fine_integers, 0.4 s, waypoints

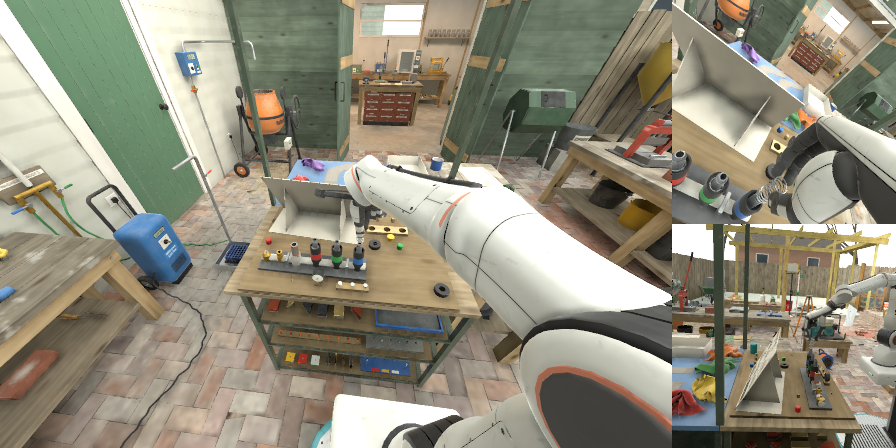R 587 147 232, 3 -2 -100, 99 -12 4, 19, tips 21 46 176, 34 86 178, 9 86 178, -15 61 79, -31 59 72. Base. Head 6 40. Camera 25 166 712, 76 9 -64, 11 -99 0
58687,14676,23216,23224,20622,223,1859,2107,4589,17646,3395,8582,17756,878,8574,17831,-1460,6101,7938,-3115,5929,7229,0,0,0,1125,6923

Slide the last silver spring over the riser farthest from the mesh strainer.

58810,14725,20905,23177,20572,153,350,2086,5275,17463,3351,8339,17683,841,8034,17618,-1497,6153,7900,-3029,5889,7271,-6,25,0,1119,6923
